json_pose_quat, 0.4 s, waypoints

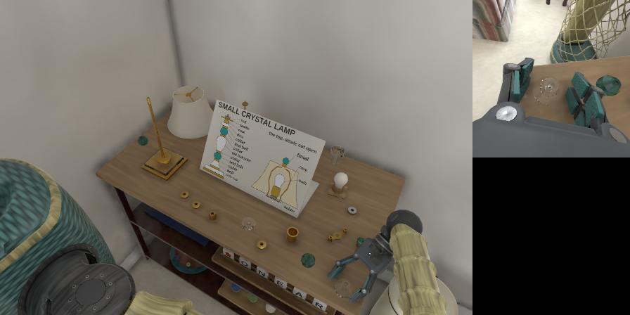R 514 -565 29, -69 32 -65, 42 91 0, 68. Base. Camera 30 -544 943, 58 40 -71, 54 -84 -3
{"arm": {"position": [0.514, -0.565, 0.029], "rotation": [0.410, -0.195, -0.886, -0.090], "gripper": 0.068}, "base": [0.000, 0.000, 0.000]}

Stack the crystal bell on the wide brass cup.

{"arm": {"position": [0.515, -0.565, 0.029], "rotation": [0.409, -0.195, -0.887, -0.090], "gripper": 0.041}}
